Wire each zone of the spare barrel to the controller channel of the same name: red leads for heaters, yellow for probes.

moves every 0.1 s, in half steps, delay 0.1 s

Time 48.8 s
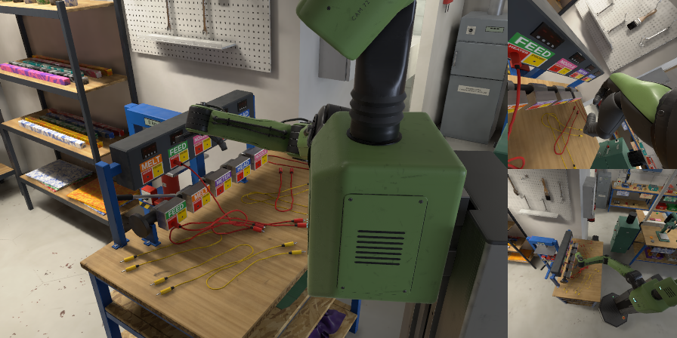C528 R476632551537587533491468594011t517528606i517566608m506543574r490540566e533609495

R503480500e503474500
hold
R500500500
hold
hold
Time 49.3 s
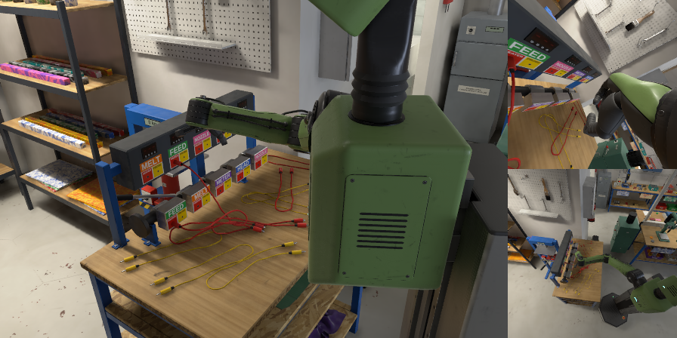C528 R476629551537587533491468594011t517528606i517566608m506543574r490540566e533604495

hold
B497500497
B486500490
B473500482
B468501478
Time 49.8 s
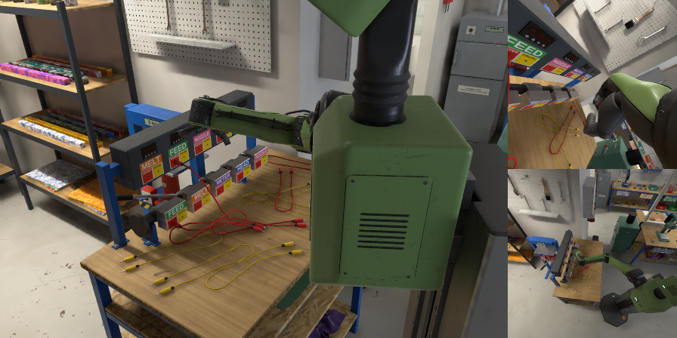C528 R481629552538587532492468594011t517528606i517566608m506543574r490540566e536604495

B476500482
B487500492
B486500496
B477500493
B470500490
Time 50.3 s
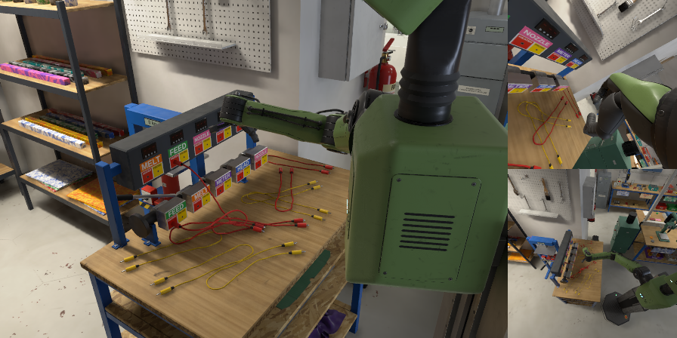C528 R501629553539587531497468595011t517528606i517566608m506543574r490540566e554604494

R522492497 B475500490
hold
hold
hold
hold
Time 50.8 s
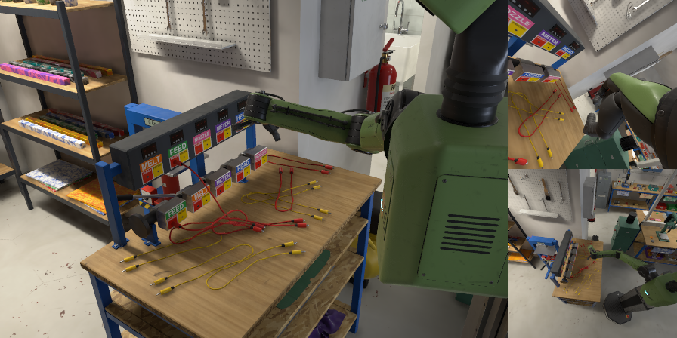C528 R518627553539587530499468595011t517528606i517566608m506543574r490540566e566604492

hold
hold
hold
hold
hold
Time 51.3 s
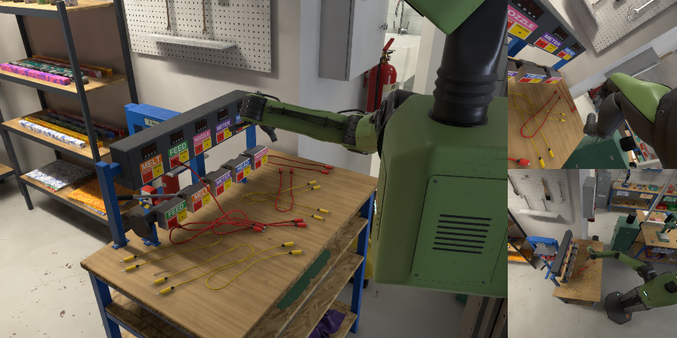C528 R515628553539587530499468595011t517528606i517566608m506543574r490540566e566604492

hold
R507530495493496492500t500498501i500501500
R513564490485490486500t499490501i499510499
R511590486479486481500t498485507i498518508
R511600486479484478500t498482514i498522518
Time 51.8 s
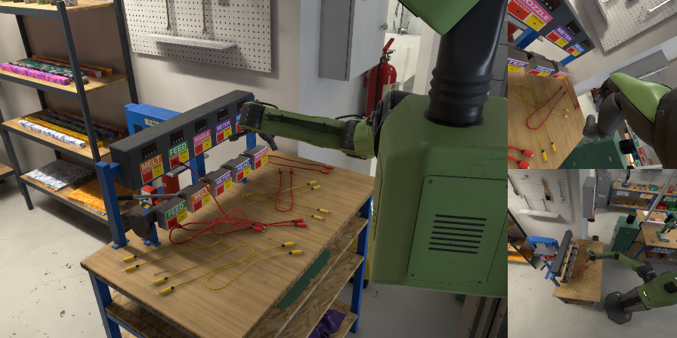C528 R515637551544586526492475596020t517523607i517572608m506544574r490540566e566606491

R514606483477484477500t501484516
R518606481476484479500t500490510i500506507
R520604478478482480500t501495504
R524602476476482482500t500498501
R525602474476482482500t499499500
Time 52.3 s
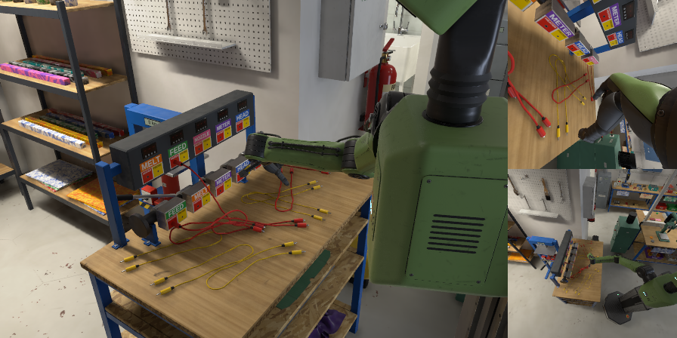C528 R520662547557581517476496597047t516504624i515590625m506544574r490540566e566617484

R525602474478482483500
R529602472478482483500
R532596472478482483500
R528582474481484485500
R522564479485486490500
